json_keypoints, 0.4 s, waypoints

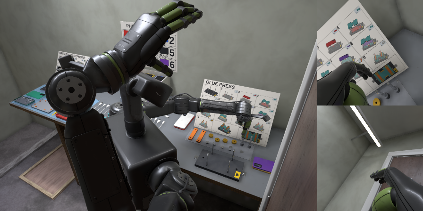R 57 -200 770, 91 15 -39, 39 4 92, 96, tips 15 -12 123, 21 106 124, 4 106 125, -13 107 122, -28 104 102. L 645 49 111, 1 0 -100, -85 -53 -1, 72, tips 15 -2 124, 24 -88 125, 6 -91 125, -10 -40 66, -22 -39 60. Base. Camera -182 -570 920, 38 74 -55, 87 -48 -4
{"right": {"points": [-52.1, -218.6, 817.5, 33.8, -202.2, 717.0, 79.4, -198.0, 823.5], "thumb": [14.9, -12.0, 123.1], "index": [21.1, 105.7, 124.2], "middle": [3.9, 106.3, 125.3], "ring": [-12.6, 106.7, 121.6], "little": [-28.1, 104.4, 102.2]}, "left": {"points": [643.7, 48.9, 231.0, 605.7, 24.3, 110.7, 684.1, 73.1, 111.4], "thumb": [15.0, -2.5, 124.5], "index": [23.8, -88.3, 125.4], "middle": [5.9, -91.5, 125.4], "ring": [-10.2, -40.1, 65.9], "little": [-21.8, -38.8, 59.5]}, "base": [0.0, 0.0, 0.000]}

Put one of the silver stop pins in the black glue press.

{"right": {"points": [-52.0, -218.6, 817.5, 34.0, -202.3, 716.9, 79.5, -197.9, 823.5]}, "left": {"points": [644.0, 48.7, 225.1, 620.9, 33.6, 104.9, 669.3, 63.6, 105.3], "thumb": [15.1, -20.8, 124.4], "index": [23.8, -67.6, 125.5], "middle": [5.8, -71.2, 125.4], "ring": [-10.5, -41.0, 66.4], "little": [-21.5, -38.8, 59.3]}, "base": [-0.1, 0.0, 0.000]}
